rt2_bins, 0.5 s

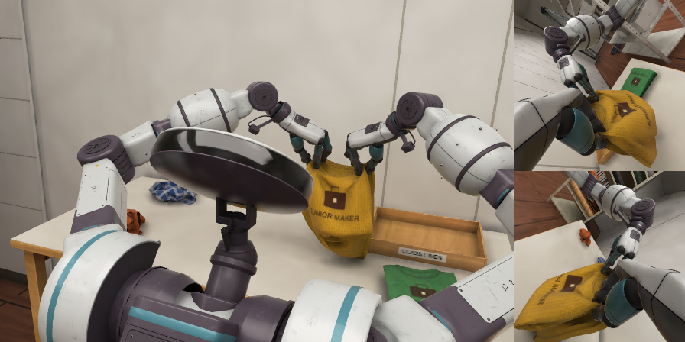R 838 -76 1117, 47 10 -87, 0 99 11, 0, tips 21 44 154, 31 62 155, 6 65 154. L 840 61 1116, 48 -10 -87, -1 99 -12, 0, tips 21 -43 155, 29 -63 155, 5 -63 155. Base. Camera -420 -296 1487, 88 38 -30, 40 -92 3

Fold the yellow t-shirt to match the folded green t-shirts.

0 128 128 128 128 128 128 255 128 128 128 128 128 128 128 128 128 128 128 128 128 128 128 255 128 128 128 128 128 128 128 128 128 155 194 128
